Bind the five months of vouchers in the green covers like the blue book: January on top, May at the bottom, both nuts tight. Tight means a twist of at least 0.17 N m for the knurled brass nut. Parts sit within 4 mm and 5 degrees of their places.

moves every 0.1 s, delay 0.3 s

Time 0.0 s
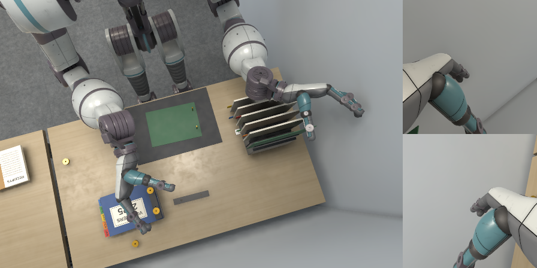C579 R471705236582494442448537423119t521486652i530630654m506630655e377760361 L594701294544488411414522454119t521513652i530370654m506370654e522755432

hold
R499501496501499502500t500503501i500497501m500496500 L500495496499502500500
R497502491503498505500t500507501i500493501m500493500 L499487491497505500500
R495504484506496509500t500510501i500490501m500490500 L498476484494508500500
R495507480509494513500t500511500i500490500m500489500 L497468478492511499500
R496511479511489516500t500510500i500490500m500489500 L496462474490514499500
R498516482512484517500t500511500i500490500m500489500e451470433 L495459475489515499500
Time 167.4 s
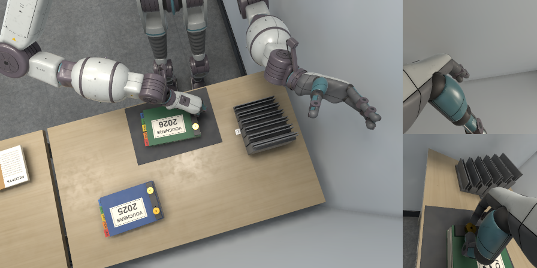C579 R491788327503600499596497474008t524538633i527576635m509556578e353720354 L585668292493444417400498510119t521514652i530370654m506370654e552759432

R500500501t501504499i500496499
R500499501t500502500i499501500m500499511
R500499501500502500500t500503500
R500499501500505499500
R500500501500515499500t500504500m500500506
R500500501500526500500t501503499i501498499
R500500502500536500500t501505498i501495498m500499500
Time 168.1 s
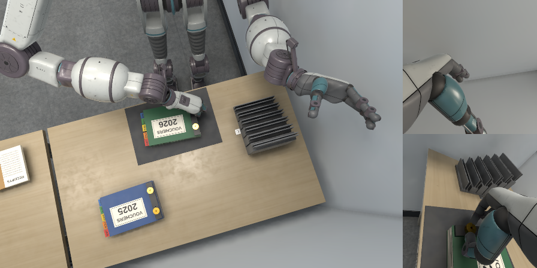C579 R491788327503600499596497473008t524537634i526578636m509555587e353720354 L584668292493444417400498510119t521514652i530370654m506370654e552759432

R500499501499543500500t502507497i501493497m500500496e523545555
R501500501499548500500t502508497i501492497
R501499500499551501500t502508497i501493497m500500496e548548558
R501499500499552501500i501494498m500500496
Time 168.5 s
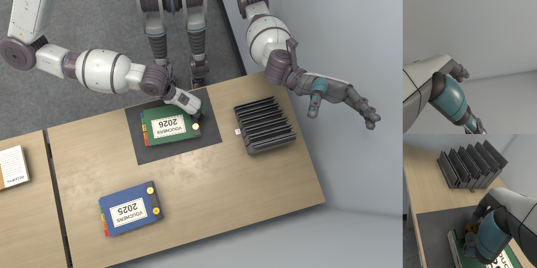C579 R490788328503600499578497437007t523538634i527578635m509554591e357735373 L584668292493444417400498510119t521514652i530370654m506370654e552759433

R501499500498553502500t502507497i501495498m500500496e568541549
R500500501499553502500m500500496
R500500501499552502500t502506497i501496498m500500496e577528538
R500500501499545502500t502505498m500500496
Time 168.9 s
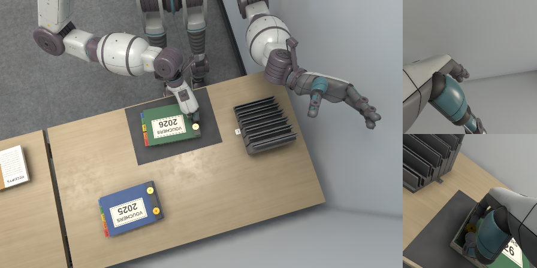C579 R490788328503600498528498404007t523538634i526577635m509555586e372749390 L584667292493444418400498510119t521514652i530370654m506370654e552759432

R500500500500537502500i500497499
R499500500500524502500t500502500i500499500m500500501e538506510
Rt499500500i500501500
R499500499499493502500m500500502
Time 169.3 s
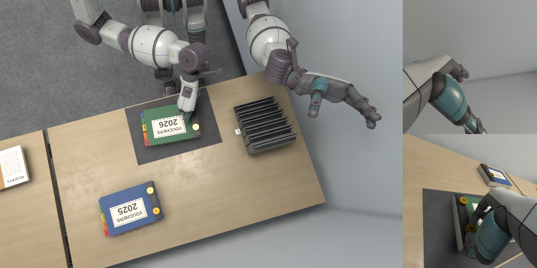C579 R490789329500600497459497409008t523538633i527576635m509555581e400760406 L585668292493444418400498510119t521514652i530370654m506370654e552759432

R499500498500477501500t500500499i500501500m500500501
R498500498500461500500t501499500i500501500e441487476
R498500497500450500500t500498500i499502500
R499499497500445499500t500497500i500503500e418469456
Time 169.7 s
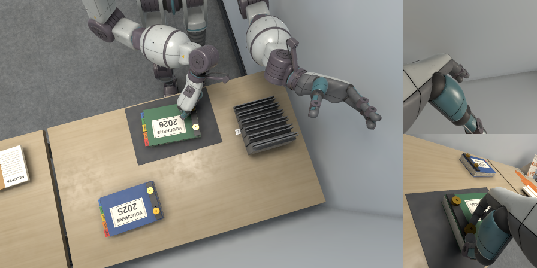C579 R490788329498600497445496417009t523536634i527578635m509555582e408761408 L585668292493444417400498510119t521514652i530370654m506370654e552759432

R500500498500443499500
R501499499501443499500t500499500i500502500m500500503e428453443
R501499499501443498500t500501500m500499507
R500498498501447498500i499501500m500500507
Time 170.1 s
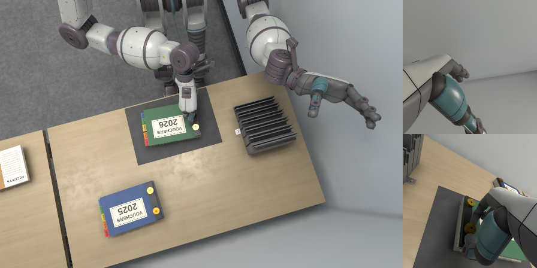C579 R490789328499600496505496400013t523534634i526580635m509555582e382754396 L584668292493444417400498510119t521514652i530370654m506370654e552759432

R500500499502452498500t501501500m500500506
R501500499502455498500m500500504
R501499499502457499500
R501499499502459499500
